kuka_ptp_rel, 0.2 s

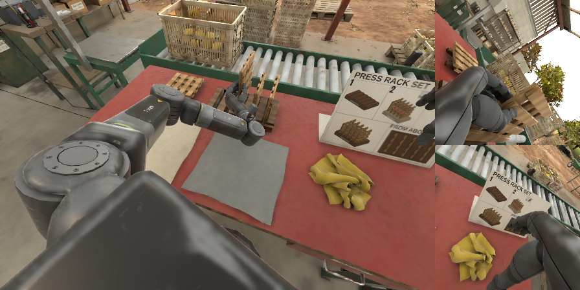R joints 104 40 -76 110 -107 94 -113, 473 -135 1183, 0 0 -100, 100 0 0, 96, tips 15 -12 123, 21 106 124, 4 106 125, -13 107 122, -28 104 102. L joints 63 35 -98 86 -22 -112 -153, 579 327 1004, 95 27 16, 27 -96 -3, 9, tips 15 -34 124, 20 -59 126, 5 -59 125, -12 -57 121, -27 -56 109. Torso joints 338. Base. Head 37 54. Camera 57 44 1419, 45 35 -82, 61 -80 -1

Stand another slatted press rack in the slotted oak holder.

L: PTP_REL {A1 -1.77, A2 -2.49, A3 -0.73, A4 -4.47, A5 -0.60, A6 0.40, A7 0.72}
L: GRIP(0.0)
